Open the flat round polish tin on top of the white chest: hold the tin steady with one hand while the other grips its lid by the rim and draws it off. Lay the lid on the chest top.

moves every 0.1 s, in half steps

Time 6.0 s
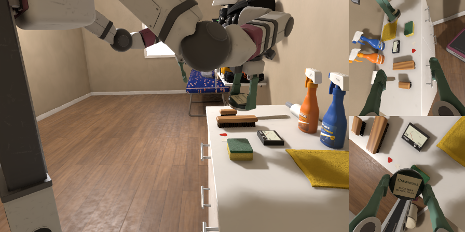C517 R551543427498596529528529408076e517504364 L527531491543566439410537478100e452496490

R476466593517482499500 L526472445456476510500
R474466592517480499500 L522472452460480509500
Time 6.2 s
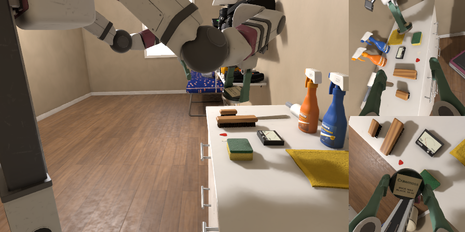C517 R549540434497594534532533411076e518505371 L529529486546559433411530466100e452497489

R474466592515482498500 L517476463467486507500
R476464591515484498500 L511484474476492506500
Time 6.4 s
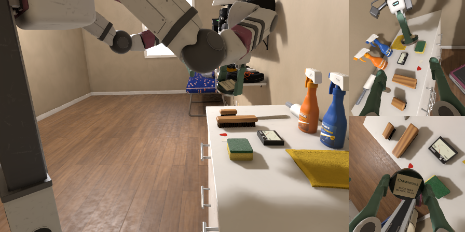C517 R545536447494591540541539417076e518506379 L532526481549549428413520455100e452498488

R478466585513486499500 L505492489489496503500
R478470577511488499500 L501496496496498501500
